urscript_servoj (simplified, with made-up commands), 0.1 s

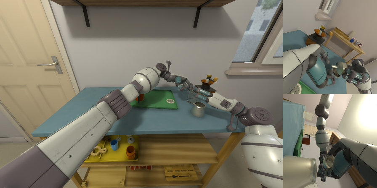R joints 64 24 -1 97 113 -57 -118, 845 -181 1026, 84 55 -7, -42 72 54, 47, tips 22 24 153, 34 91 154, 9 92 154. L joints 113 5 -53 37 113 -82 6, 898 -138 1014, -69 -55 -48, -68 72 16, 14, tips 25 -34 133, 26 -83 135, 9 -54 92. Torso joints 326. Camera 255 23 1303, 85 22 -47, 25 -97 0
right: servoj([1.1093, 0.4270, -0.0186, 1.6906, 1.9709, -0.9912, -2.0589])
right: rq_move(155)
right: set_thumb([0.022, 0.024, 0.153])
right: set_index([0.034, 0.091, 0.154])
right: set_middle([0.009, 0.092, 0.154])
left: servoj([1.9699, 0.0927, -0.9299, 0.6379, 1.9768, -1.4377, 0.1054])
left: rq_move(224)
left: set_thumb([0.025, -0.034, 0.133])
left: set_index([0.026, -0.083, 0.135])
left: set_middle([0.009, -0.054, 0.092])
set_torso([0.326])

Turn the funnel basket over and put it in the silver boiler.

right: servoj([1.1007, 0.5122, -0.0767, 1.7847, 1.8318, -0.8353, -1.7631])
right: rq_move(187)
right: set_thumb([0.022, 0.038, 0.151])
right: set_index([0.033, 0.084, 0.153])
right: set_middle([0.009, 0.085, 0.152])
left: servoj([1.9849, 0.1214, -0.9650, 0.6809, 1.9217, -1.4125, 0.1290])
